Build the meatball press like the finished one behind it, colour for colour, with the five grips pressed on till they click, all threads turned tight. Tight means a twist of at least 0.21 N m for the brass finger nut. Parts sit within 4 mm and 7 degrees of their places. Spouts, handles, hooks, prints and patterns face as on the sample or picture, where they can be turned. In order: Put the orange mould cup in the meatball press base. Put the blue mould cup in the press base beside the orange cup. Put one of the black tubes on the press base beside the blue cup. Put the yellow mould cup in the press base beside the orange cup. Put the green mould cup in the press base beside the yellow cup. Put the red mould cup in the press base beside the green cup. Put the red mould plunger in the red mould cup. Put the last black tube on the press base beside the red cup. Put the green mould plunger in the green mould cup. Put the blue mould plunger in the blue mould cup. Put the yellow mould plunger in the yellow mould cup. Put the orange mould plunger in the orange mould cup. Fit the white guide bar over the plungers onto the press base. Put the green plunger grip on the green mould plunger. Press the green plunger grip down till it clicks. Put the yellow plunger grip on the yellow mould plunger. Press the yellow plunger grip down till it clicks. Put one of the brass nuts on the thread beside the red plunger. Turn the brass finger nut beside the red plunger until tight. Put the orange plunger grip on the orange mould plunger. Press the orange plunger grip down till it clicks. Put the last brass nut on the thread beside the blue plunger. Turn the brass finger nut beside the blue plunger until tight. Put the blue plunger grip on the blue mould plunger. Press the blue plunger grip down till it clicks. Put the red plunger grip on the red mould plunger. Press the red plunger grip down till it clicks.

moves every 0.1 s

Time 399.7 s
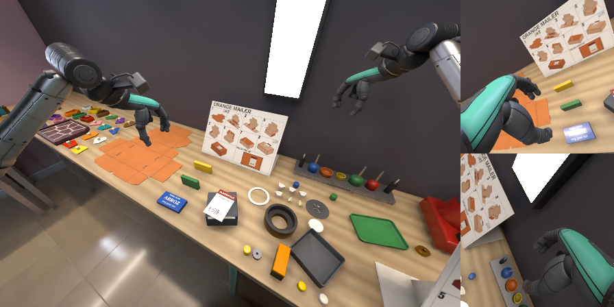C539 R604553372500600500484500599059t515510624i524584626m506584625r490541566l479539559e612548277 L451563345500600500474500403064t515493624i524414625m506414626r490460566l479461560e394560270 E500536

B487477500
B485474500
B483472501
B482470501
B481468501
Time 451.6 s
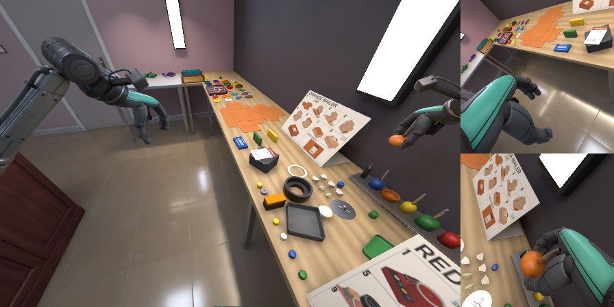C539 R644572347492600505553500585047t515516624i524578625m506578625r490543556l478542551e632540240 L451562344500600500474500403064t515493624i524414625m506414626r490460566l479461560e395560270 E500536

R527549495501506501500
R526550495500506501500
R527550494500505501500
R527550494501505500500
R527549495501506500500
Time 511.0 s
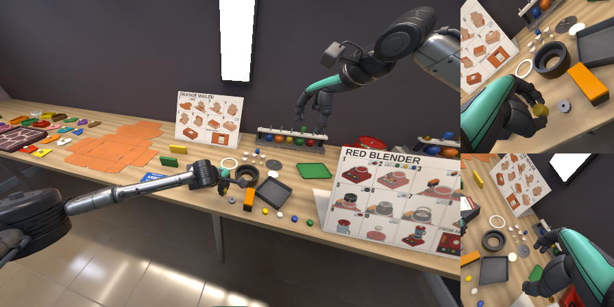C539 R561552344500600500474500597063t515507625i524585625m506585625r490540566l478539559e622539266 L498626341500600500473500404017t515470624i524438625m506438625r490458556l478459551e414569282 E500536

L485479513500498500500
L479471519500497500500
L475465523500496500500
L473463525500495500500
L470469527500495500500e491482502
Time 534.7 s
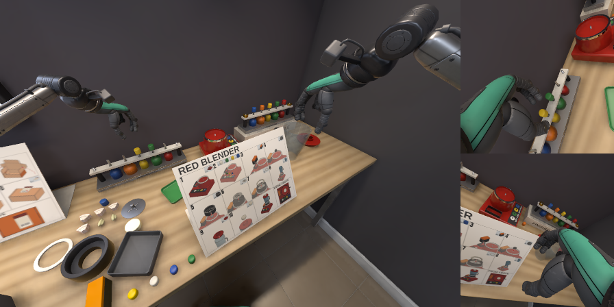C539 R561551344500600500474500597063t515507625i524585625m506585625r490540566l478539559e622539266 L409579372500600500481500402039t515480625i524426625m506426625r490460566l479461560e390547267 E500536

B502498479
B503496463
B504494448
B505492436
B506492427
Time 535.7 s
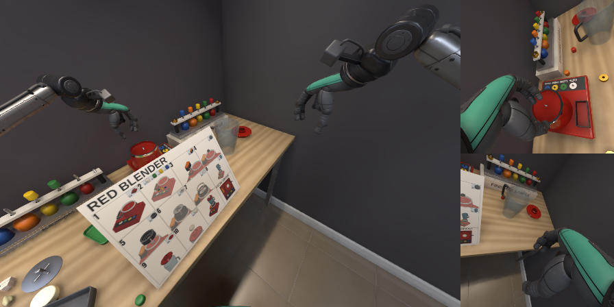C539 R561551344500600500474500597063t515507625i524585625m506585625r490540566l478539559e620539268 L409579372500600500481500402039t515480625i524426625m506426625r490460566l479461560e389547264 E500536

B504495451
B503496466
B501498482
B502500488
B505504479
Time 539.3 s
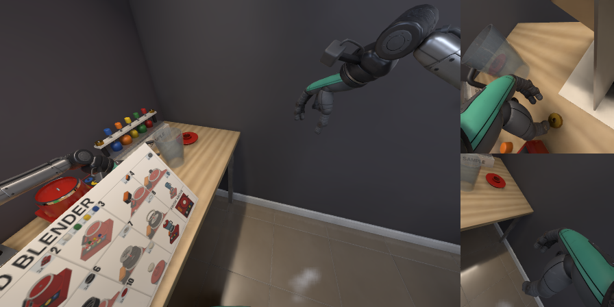C539 R561551344500600500474500597063t515507625i524585625m506585625r490540566l478539559e622539266 L410627351500600500437500422039t515480625i524426625m506425625r490460566l479461560e385559253 E500536

L495519493
L494526493499500499500
L496526495
L499524498
L500520499
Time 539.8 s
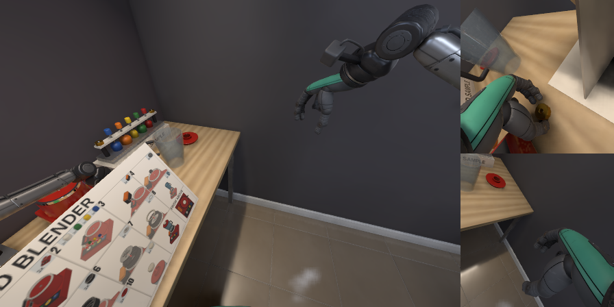C539 R561551344500600500474500597063t515507625i524585625m506585625r490540566l478539559e622539266 L408640348501600499437500422039t515480625i524426625m506425625r490460566l479461560e387563253 E500536

L500512500
hold
hold
Lt500497500i500503500m500503500
L500503500t500495500i500505500m500505500
Li500505500m500505500
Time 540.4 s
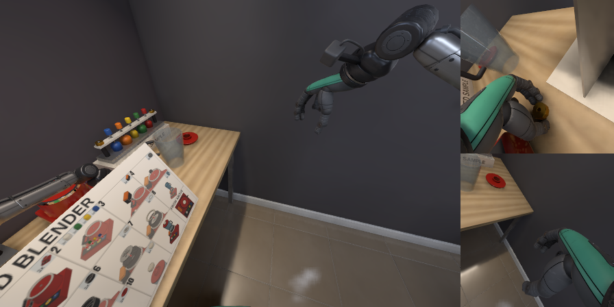C539 R561551344500600500474500597063t515507625i524585625m506585625r490540566l478539559e622539266 L408641349500600499437500422036t516479625i524429625m506428625r490460566l479461560e387564254 E500536

Lt499495500i500505500m500505500
Lt499494500i500505500m500505500
Lm500504500
Lt500492499
Lt500491498i500503499m500503499r500500499
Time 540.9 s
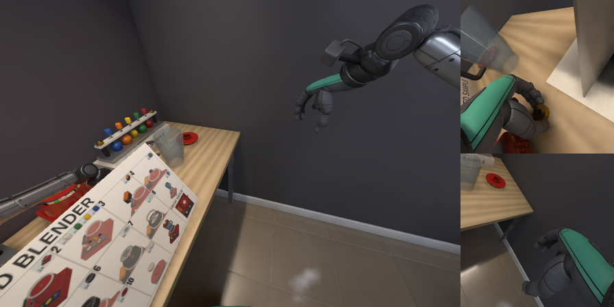C539 R561551344500600500474500597063t515507625i524585625m506585625r490540566l478539559e622539266 L408641349500600499437499422029t515478625i524435625m506434625r490460566l479461560e387564254 E500536

Lt500486497i499505499m500505498r500500497l500499498
L501497500t501482496i499507498m500507497l501500497
L501489500i499507498r500500497l501500497
L500478501t501485496r500500497l501500497
L500471500r500500497
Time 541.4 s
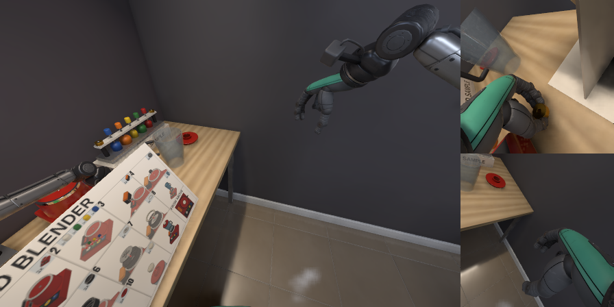C539 R561551344500600500474500597063t515507625i524585625m506585625r490540566l478539559e622539266 L408637348500600499437500422023t515474625i524436625m506436625r490460562l479461556e386562253 E500536

L500472499t501486496r500500497l500500498
L500476499t501487497r500500497l500500498
L500486500
Lt501486497r499499497l500499498
L500500500500500500500
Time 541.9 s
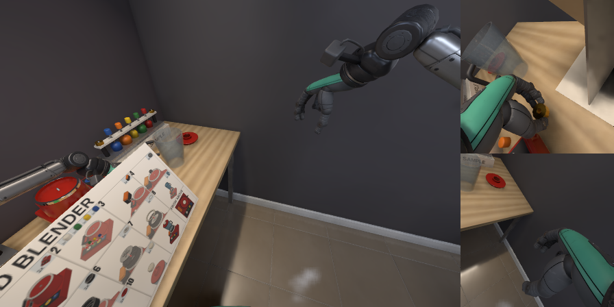C539 R561551344500600500474500597063t515507625i524585625m506585625r490540566l478539559e622539266 L408628348500600500437500422023t516474625i524437625m506436625r490459558l479460552e384558251 E500536

hold
L500499500t501487497r500499499l500499499
L499495500t500488497i499506498m500506498
L497487501t500489497r500498499l500499499
L493477502m500505498
L490468503i499505499
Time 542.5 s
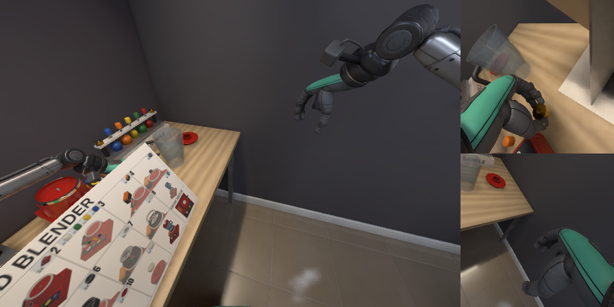C539 R561551344500600500474500597063t515507625i524585625m506585625r490540566l478539559e622539266 L407625349500600500437500422023t515474625i524437625m506436625r490458556l478459551e384557251 E500536

L487464503t501486497i499506499m500506498e496486499
L488463503i499507498
L489468502m500507498
L492475502t501487497
L495485501t501488497i498505498m500506498
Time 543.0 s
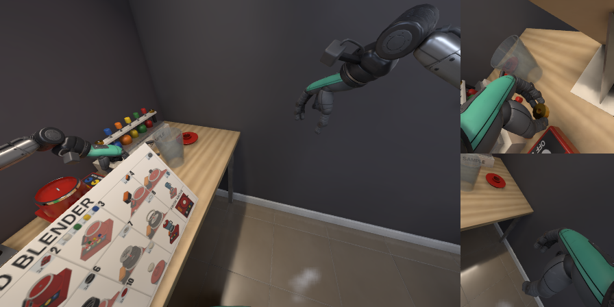C539 R561551344500600500474500597063t515507625i524585625m506585625r490540566l478539559e622539266 L401608350500600500437500422023t515474625i524437625m506436625r490457556l478459551e382552251 E500536

Lt501490498i499504499m500504499
Lt501491498
Lm500505498
hold
Lt500492498i499504499m500504498
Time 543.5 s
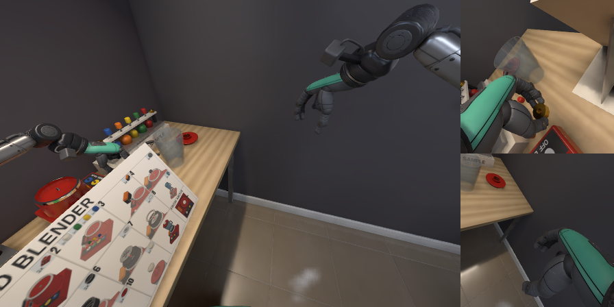C539 R561551344500600500474500597063t515507625i524585625m506585625r490540566l478539559e622539266 L401606351500600500437500422023t516474625i524436625m506436625r490457556l478459551e382552251 E500536

Ll500500501
Lr500500501
Lt500489497i499506498m500505498
L501499500t501486497i499507498m500507498
Lr500500499
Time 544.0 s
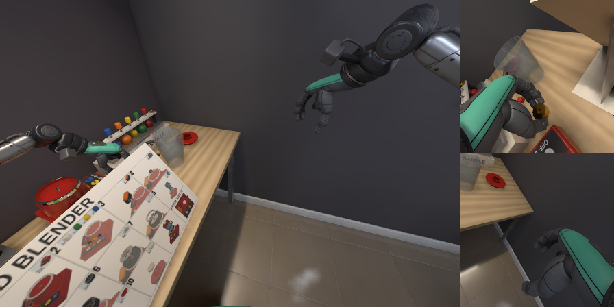C539 R561551344500600500474500597063t515507625i524585625m506585625r490540566l478539559e622539266 L401606351500600500437500422023t516474624i524437625m506435625r490457557l478459552e383552251 E500536

Lt501486496m500507497l501500499
hold
Lt501488497i498506498m500506497 B499500500
Lt501487497 B492502499
L500500499t501486497i499507498m500507498 B479507498
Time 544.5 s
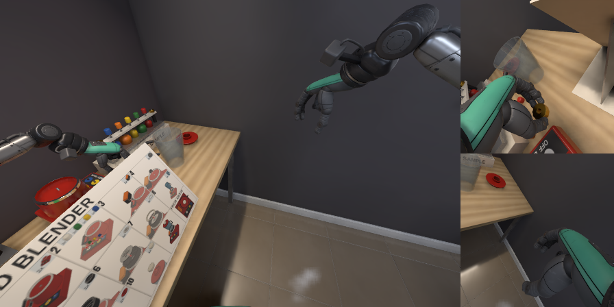C539 R561552344500600499474501597063t515507625i524585625m506585625r490540566l478539559e622539265 L401606350500600499437500422023t516474624i524437625m506436625r490457556l478459551e382551250 E500536

Li499507498 B464512497
L498497493501500500500 B451516497
B444518496
B443518496
Lt500488497i499506498 B448517496
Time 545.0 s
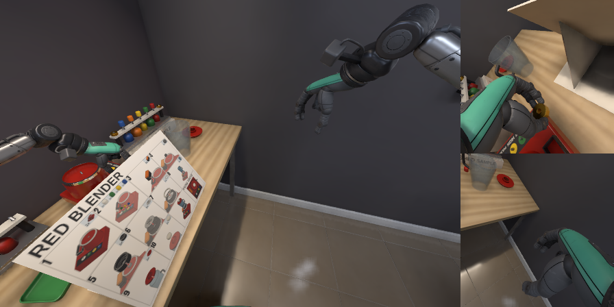C539 R561551344500600500474500597063t515507625i524585625m506585625r490540566l478539559e622539267 L401606351500600500437500422023t516474624i524437625m506436625r490457556l478459551e383552252 E500536

B457514497
Lm500506498 B471510497
B486504498
L501501504t501487497
Lm500507497
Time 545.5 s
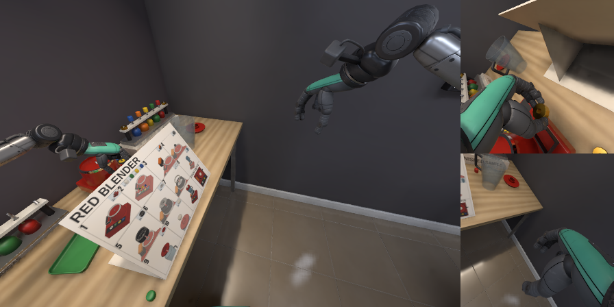C539 R561551344500600500474500597063t515507625i524585625m506585625r490540566l478539559e622539267 L401606351500600500437501422023t516474624i524437625m506436625r490457556l478459551e383552252 E500536

hold
hold
hold
Lt500486496i499507498
hold
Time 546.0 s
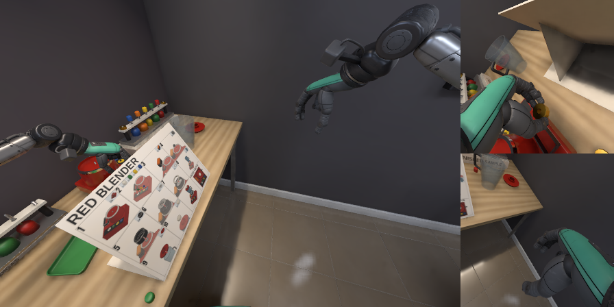C539 R561551344500600500474500597063t515507625i524585625m506585625r490540566l478539559e622539266 L401606351500600500437500422023t516474624i524437625m506436625r490457556l478459551e383552251 E500536

hold
hold
hold
hold
Le502509500
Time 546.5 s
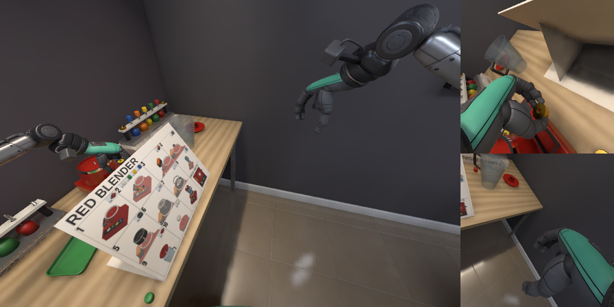C539 R561551344500600500474500597063t515507625i524585625m506585625r490540566l478539559e622539266 L401606350500600500437500422023t516474624i524437625m506436625r490457556l478459551e382551251 E500536

Le503514499
Le504517499
Le505517500
Le506520501
Le507520501
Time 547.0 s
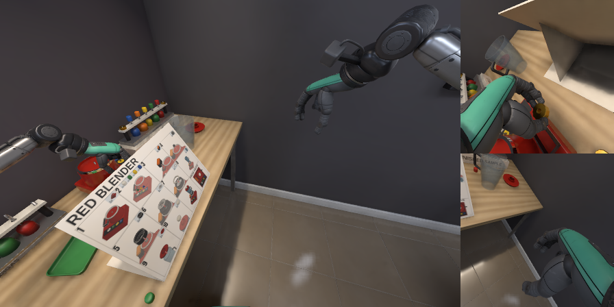C539 R561551344500600500474500597063t515507625i524585625m506585625r490540566l478539559e622539266 L401606351500600500437500422023t516474624i524437625m506436625r490457556l478459551e385560251 E500536

Le509523502
Le511523503
Le513524504
L499500499e512520504
Le508512503
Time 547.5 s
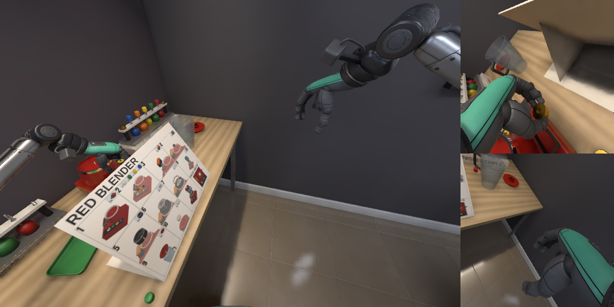C539 R561551344500600500474500597063t515507625i524585625m506585625r490540566l478539559e622539266 L401606351500600500437500422023t516474624i524437625m506436625r490457556l478459551e390571252 E500536

hold
hold
hold
L495498498500496500500
L490496496500492500500
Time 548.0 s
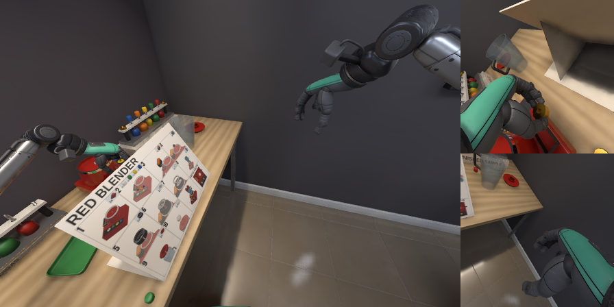C539 R561551344500600500474500597063t515507625i524585625m506585625r490540566l478539559e622539266 L400606350500600500440500420023t516474624i524437625m506436625r490457556l478459551e390572252 E500536

L482494492500487500500
L478492490500483500500
L475491488500481500500
L474491488500480500500
L474492489500480500500
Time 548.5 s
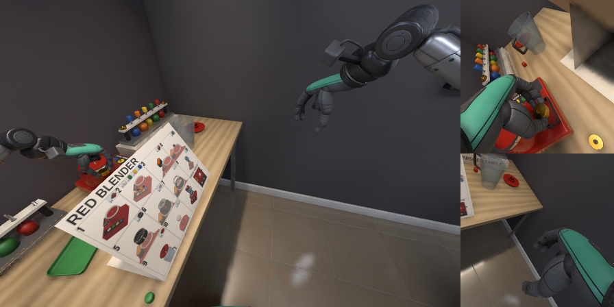C539 R561551344500600500474500597063t515507625i524585625m506585625r490540566l478539559e622539266 L388602345500600500466500406023t516474624i524437625m506436625r490457556l478459551e385568242 E500536

L474492489500480500500
L474494489500480500500
L474495488500480500500
L474497488500480500500
L474498488500481500500
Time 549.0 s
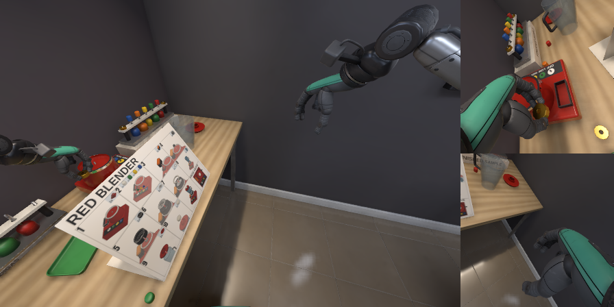C539 R561551344500600500474500597063t515507625i524585625m506585625r490540566l478539559e622539266 L375600339500600501500501400023t516474624i524437625m506436625r490457556l478459551e382564233 E500536

L474499488499481500500
L474500489499480500500
L474500489500480501500
L474500488500480501500
L474500488500480500500
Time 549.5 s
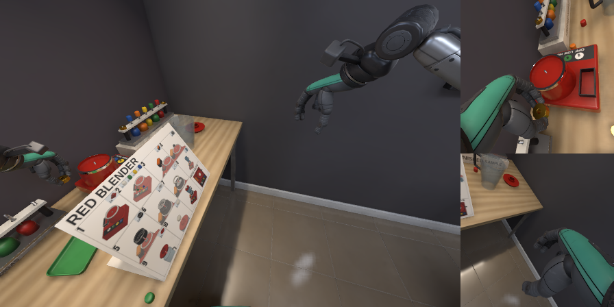C539 R561551344500600500474500597063t515507625i524585625m506585625r490540566l478539559e622539266 L362600334500600501533501406023t516474624i524437625m506436625r490457556l478459551e382565228 E500536

L475500489500480500500
L475503489499480500500
L474504489499481501500e499498497
L474506488499481500500
L474507488500480500500
